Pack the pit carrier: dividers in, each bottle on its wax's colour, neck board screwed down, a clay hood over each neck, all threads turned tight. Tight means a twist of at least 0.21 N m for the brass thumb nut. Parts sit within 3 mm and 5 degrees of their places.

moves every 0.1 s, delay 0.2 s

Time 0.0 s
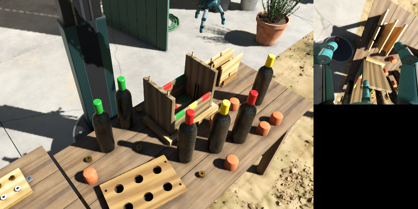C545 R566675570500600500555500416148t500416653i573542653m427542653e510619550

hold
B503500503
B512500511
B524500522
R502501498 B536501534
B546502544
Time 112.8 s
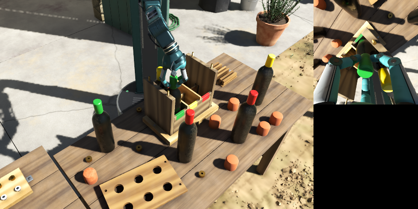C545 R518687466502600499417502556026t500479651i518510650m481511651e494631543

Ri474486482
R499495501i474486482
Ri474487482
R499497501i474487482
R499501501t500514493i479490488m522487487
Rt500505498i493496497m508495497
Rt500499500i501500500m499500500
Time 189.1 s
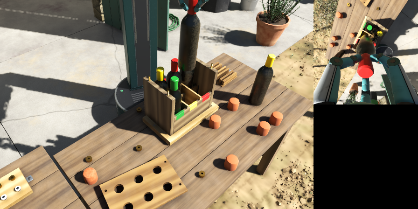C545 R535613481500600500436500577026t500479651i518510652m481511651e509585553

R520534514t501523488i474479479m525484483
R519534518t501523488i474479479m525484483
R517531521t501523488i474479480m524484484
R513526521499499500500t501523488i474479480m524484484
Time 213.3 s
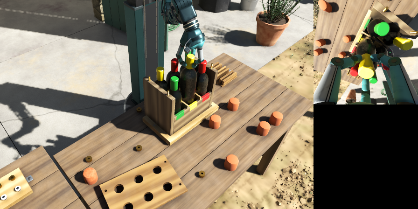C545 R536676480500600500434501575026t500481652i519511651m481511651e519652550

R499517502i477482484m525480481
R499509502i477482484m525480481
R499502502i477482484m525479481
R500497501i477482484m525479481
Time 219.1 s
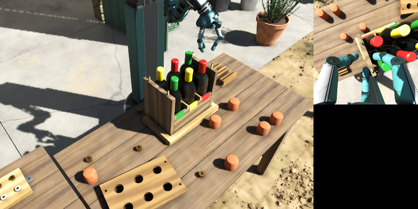C545 R559673513504595469401508510040t500471653i525514652m476514652e523665578

R517506529492482502500
R516507528491483503500
R515507527491483503500
R515508527491483502500
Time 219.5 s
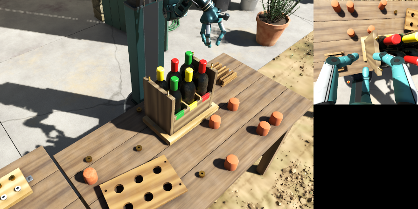C545 R566675525509591459401503483040t500471653i525514652m476514652e521668590

R514508527491483502500
R513509526491483503500
R512510525491484504500
R510510524491484504500
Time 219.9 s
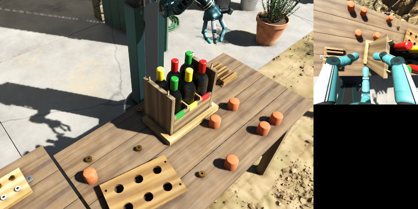C545 R573678536517585450409495460040t500471653i525514652m476514652e515668600

R509510521491485503500
R506508515493489502500
R504506510496493502500
R502503505498496501500
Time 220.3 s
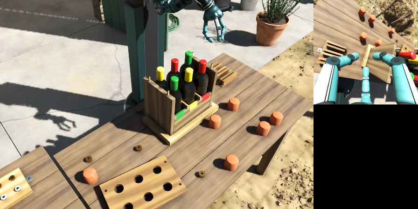C545 R577682544524579443419484443040t500471653i525514652m476514652e509668607

hold
hold
hold
B500500499
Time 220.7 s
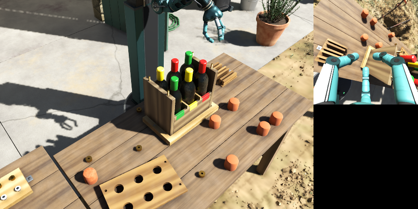C545 R577683546525578443422482441040t500471653i525514652m476514652e507668608

B497500493
B491500482
B483500468
R498499501 B477501455
B472501443
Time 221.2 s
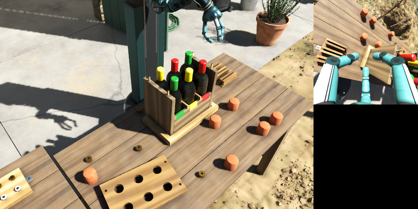C545 R574683545523578442420482443040t500471653i525514652m476514652e505668611

R498499501500501500500 B467502435
R499500500 B463503428
B461503422
B460503421
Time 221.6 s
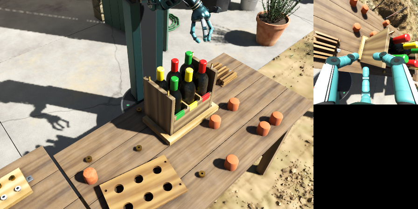C545 R553683544513578439411482458040t500471653i525514652m476514652e497668621

B460503421
B460503422
B462503426
B465503432
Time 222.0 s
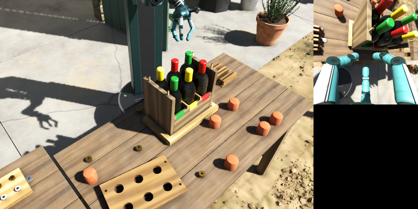C545 R526683549499578438404482479040t500471653i525514652m476514652e489668637

B470503441
B475502453
B481502466
R502501498 B487501478
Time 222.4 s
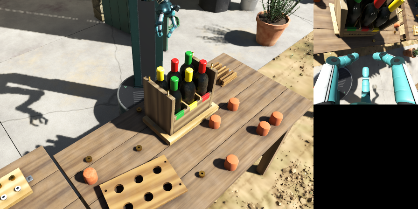C545 R505683558487578439402482498040t500471653i525514652m476514652e485668650

B494501490
R501500499500499500500 B502501496
B510501494
R500501498 B518501486
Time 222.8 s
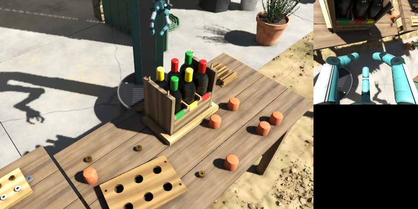C545 R499683561484578440402482504040t500471653i525514652m476514652e484668653

B525500478
B533500471
B540499467
B547499463
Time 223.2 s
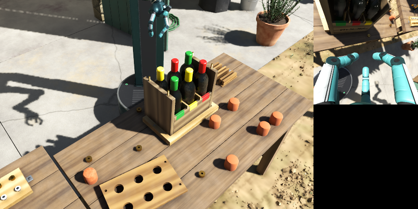C545 R496683553482578440402482507040t500471653i525514652m476514652e484668643

B552498459
B558498455
R499500499500501500500 B563497452
B567497450
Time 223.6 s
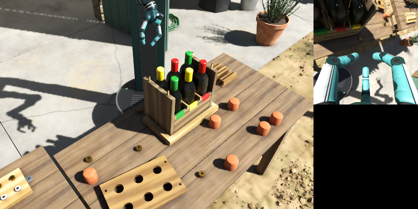C545 R484683532476578442403482516040t500471653i525514652m476514652e481668622

B569496448
B572496446
B573496446
B574496447
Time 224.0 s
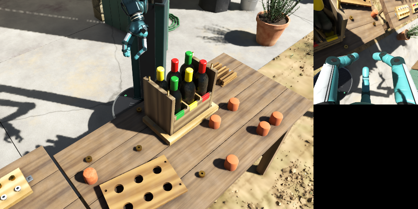C545 R464683505467578447407482531040t500471653i525514652m476514652e474668594

B573496447
R499500500 B572496449
B570496451
R499500501 B566496454
